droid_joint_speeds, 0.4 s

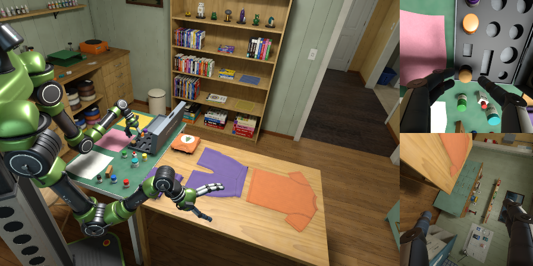R joints 18 12 123 -13 -100 -20, 624 -416 1121, 91 -27 -31, 38 26 89, 126, tips 0 -75 146, 12 74 147, -12 74 147. L joints 38 10 100 40 -101 108, 476 439 896, 0 0 -100, 71 -70 0, 42, tips 0 30 145, 12 -29 147, -12 -29 146. Torso joints 658. Base. Camera 274 -916 1895, 38 72 -58, 90 -43 6

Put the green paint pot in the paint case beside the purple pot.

[0.00, 0.00, 0.00, 0.00, 0.00, 0.00, 0.00, 0.000, 0.000, 0.000, 0.000, 0.000, 0.000, 0.000, 0.000, 0.000, -0.07, -0.44, 0.48, -0.01, 0.00, 0.08, 0.67, 0.000, 0.000, 0.000, 0.000, 0.000, 0.000, 0.000, 0.000, 0.000, 0.000, 0.000, 0.000, 0.000]
